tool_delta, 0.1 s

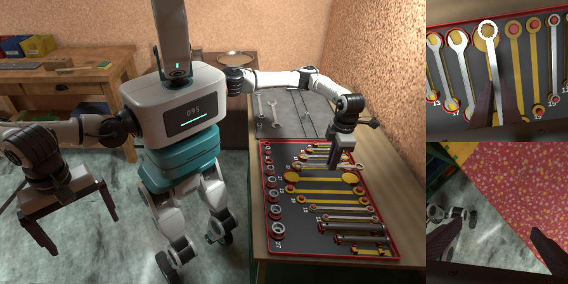R -326 529 348, 0 100 0, -80 0 -60, 128. L 395 690 697, 0 100 1, -8 1 -100, 13. Base. Camera 787, -3 63 78, 100 5 0

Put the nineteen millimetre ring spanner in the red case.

R500500500500500500500 L502558506500500500487 B500500500
